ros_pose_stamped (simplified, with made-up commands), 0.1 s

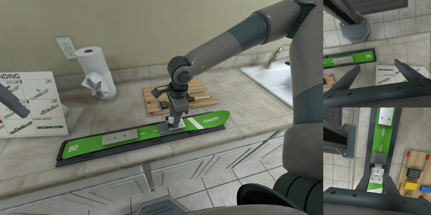R 452 -155 76, 0 0 -100, 100 1 0, 41. L 439 375 274, 0 0 -100, 0 100 0, 128. Base. Head -14 46. Camera 133 -18 524, 67 -16 -72, -23 -97 0
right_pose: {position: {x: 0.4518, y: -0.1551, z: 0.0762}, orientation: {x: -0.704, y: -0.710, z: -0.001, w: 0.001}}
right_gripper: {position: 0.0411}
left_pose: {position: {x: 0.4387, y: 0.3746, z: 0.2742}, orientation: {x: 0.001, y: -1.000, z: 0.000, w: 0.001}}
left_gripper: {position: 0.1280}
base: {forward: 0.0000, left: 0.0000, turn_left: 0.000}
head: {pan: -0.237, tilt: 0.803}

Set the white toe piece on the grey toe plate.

right_pose: {position: {x: 0.4527, y: -0.1552, z: 0.0725}, orientation: {x: -0.704, y: -0.710, z: -0.001, w: 0.001}}
right_gripper: {position: 0.0311}
left_pose: {position: {x: 0.4386, y: 0.3749, z: 0.2741}, orientation: {x: 0.001, y: -1.000, z: 0.000, w: 0.001}}
base: {forward: 0.0001, left: 0.0000, turn_left: 0.000}
head: {pan: -0.236, tilt: 0.800}
